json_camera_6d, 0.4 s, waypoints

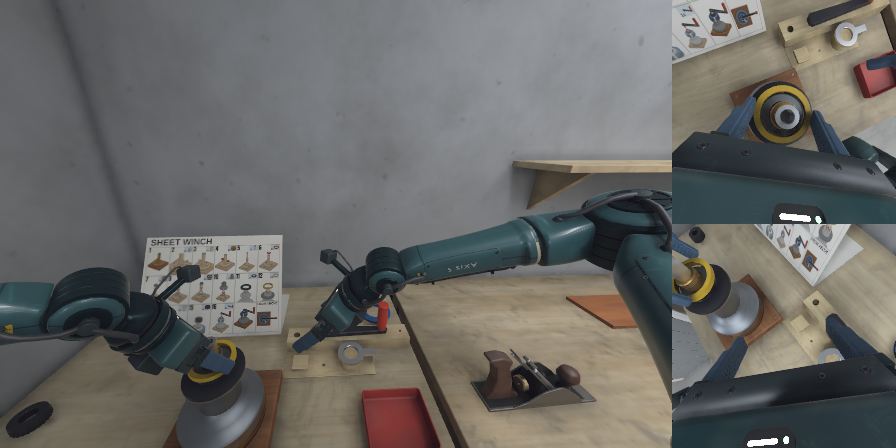R -44 209 470, -60 63 49, 39 -30 87, 110. L -221 230 396, 27 68 68, 85 17 -50, 76. Base. Head -18 19. Camera 541, 0 -94 -33
{"right": {"position": [-0.044, 0.209, 0.470], "rotation": [-0.700, -0.711, 0.063, 0.388, -0.304, 0.870], "gripper": 0.110}, "left": {"position": [-0.221, 0.230, 0.396], "rotation": [0.455, -0.715, 0.532, 0.849, 0.168, -0.500], "gripper": 0.076}, "base": [0.000, 0.000, 0.000], "head": [-0.306, 0.340]}

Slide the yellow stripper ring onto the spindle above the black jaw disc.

{"right": {"position": [-0.044, 0.209, 0.470], "rotation": [-0.700, -0.711, 0.063, 0.388, -0.304, 0.870], "gripper": 0.110}, "left": {"position": [-0.222, 0.244, 0.401], "rotation": [0.455, -0.715, 0.531, 0.849, 0.169, -0.500], "gripper": 0.066}, "base": [0.000, 0.000, 0.000], "head": [-0.306, 0.340]}
